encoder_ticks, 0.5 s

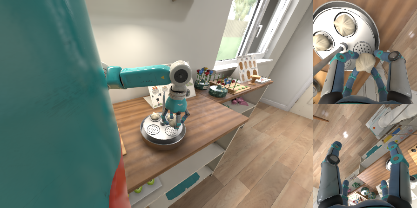R joints 92 33 -49 93 98 -115 -8, 412 -73 505, 0 0 -100, 0 100 0, 126, tips 0 -73 123, 72 0 123, 0 72 123, -72 0 123. L joints 13 45 -26 111 -134 98 15, 358 338 121, 0 1 -100, 93 -37 0, 51, tips 0 37 123, 28 0 123, 0 -27 123, -28 0 123. Torso joints 611. Base. Head 60 32. Camera 120 78 428, 42 74 -53, 87 -50 0
3093,2419,1495,3105,3166,743,1955,126,0,-73,123,72,0,123,0,72,123,-72,0,123,2200,2565,1752,3307,529,3166,2223,51,0,37,123,28,0,123,0,-27,123,-28,0,123,611,0,0,2048,2731,2411

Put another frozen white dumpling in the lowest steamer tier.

3093,2419,1495,3106,3166,743,1956,126,0,-73,123,72,0,123,0,72,123,-72,0,123,2181,2573,1755,3324,529,3162,2226,49,0,36,123,26,1,122,0,-26,122,-25,0,123,612,0,0,2048,2730,2411
